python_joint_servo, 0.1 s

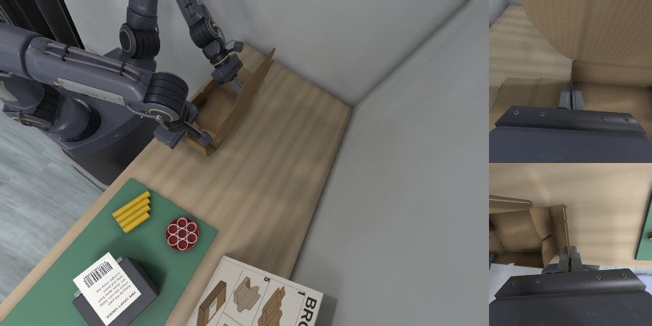R joints -31 28 -7 73 -2 84 20, 469 -41 881, -3 23 -97, 9 -97 -23, 2. L joints -12 -3 -7 125 -80 21 69, 484 259 831, 79 7 -61, 10 -100 1, 2. Torso joints 250. Base. Camera 688 -296 1461, -6 47 -88, 80 55 24
right.servo_j([-0.546, 0.482, -0.130, 1.278, -0.040, 1.461, 0.347])
right.gripper.move(0.002)
left.servo_j([-0.206, -0.046, -0.125, 2.176, -1.393, 0.358, 1.205])
left.gripper.move(0.002)
torso.move(0.250)
base.move(0.000, 0.000, 0.000)

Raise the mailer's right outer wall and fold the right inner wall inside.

right.servo_j([-0.646, 0.545, -0.139, 1.170, -0.132, 1.563, 0.434])
right.gripper.move(0.003)
left.servo_j([-0.197, -0.039, -0.129, 2.197, -1.519, 0.354, 1.330])
left.gripper.move(0.000)
torso.move(0.249)
